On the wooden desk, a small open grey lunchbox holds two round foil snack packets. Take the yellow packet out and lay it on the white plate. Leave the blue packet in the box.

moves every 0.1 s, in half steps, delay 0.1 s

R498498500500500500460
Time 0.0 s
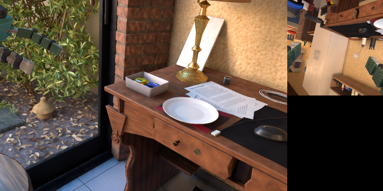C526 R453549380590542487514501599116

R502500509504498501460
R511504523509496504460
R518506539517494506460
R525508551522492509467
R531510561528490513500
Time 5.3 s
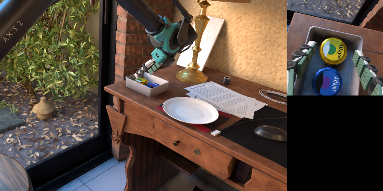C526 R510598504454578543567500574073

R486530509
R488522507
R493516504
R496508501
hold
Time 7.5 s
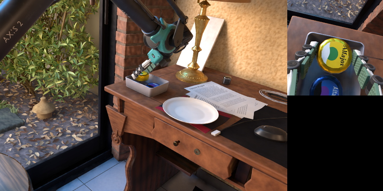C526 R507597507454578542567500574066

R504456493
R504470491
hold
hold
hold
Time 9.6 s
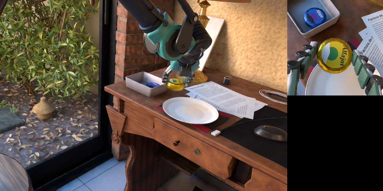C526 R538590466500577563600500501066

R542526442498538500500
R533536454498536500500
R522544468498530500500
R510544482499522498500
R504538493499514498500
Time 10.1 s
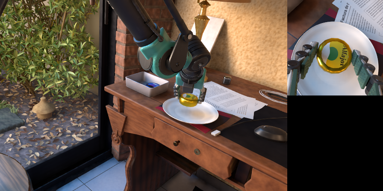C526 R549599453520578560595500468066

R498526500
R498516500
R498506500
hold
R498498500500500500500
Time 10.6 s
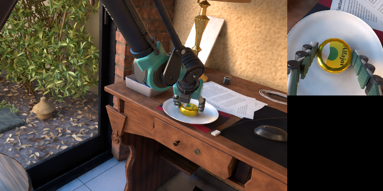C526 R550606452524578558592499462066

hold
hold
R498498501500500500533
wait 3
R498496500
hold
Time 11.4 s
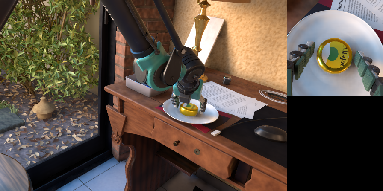C526 R550606452524578558592500462084

hold
hold
R498494500
R496480493
R493462486
R487444474
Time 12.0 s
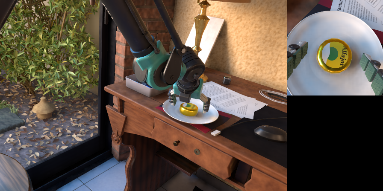C526 R549605452524578558592500462099

R483430465
R481424459
R479428456
R482442461
R484458470
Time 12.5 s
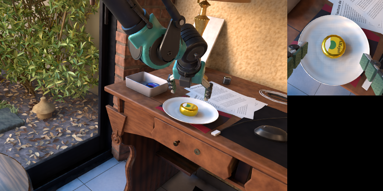C526 R545588442524578558592500462099

R491476484
hold
hold
R498498500
hold
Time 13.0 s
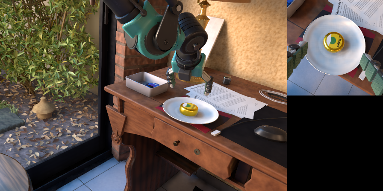C526 R544582438524578558592500462099

hold
hold
hold
hold
hold
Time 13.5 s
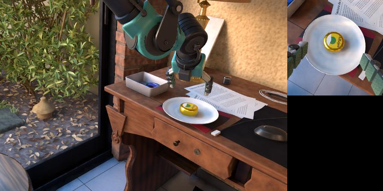C526 R544582438524578558592500462099

done
